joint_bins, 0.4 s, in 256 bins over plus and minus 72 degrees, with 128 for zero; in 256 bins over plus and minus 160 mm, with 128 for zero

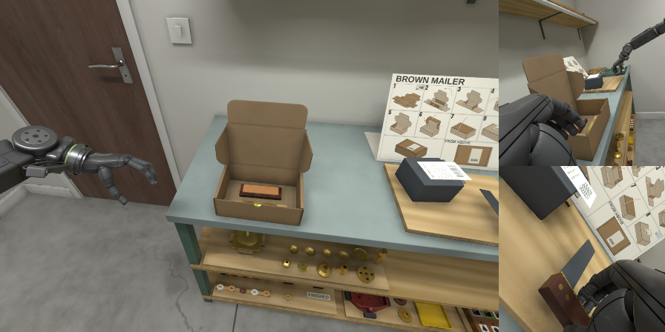R joints 98 76 -121 66 92 -31 -7, 532 -625 64, -1 -24 -97, 100 -6 0, 20, tips 13 24 104, 17 57 105, 3 56 105, -11 53 102, -23 53 92. L joints 60 79 -66 92 149 -69 -51, 443 300 172, -26 -56 -79, -58 74 -33, 61, tips 12 -3 105, 18 -76 105, 3 -76 105, -10 -77 102, -23 -78 91. Torso joints 676. Base. Head 7 42. Camera 137 10 553, 74 10 -67, 13 -99 0

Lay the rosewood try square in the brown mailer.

139 134 137 147 120 111 125 15 128 128 128 128 128 128 128 128 128 128 128 128 128 128 128 128 128 128 128 128 128 128 193 128 128 128 128 128 128 128 128 128 128 128 128 128 128 128 128 128 128 128 128 128
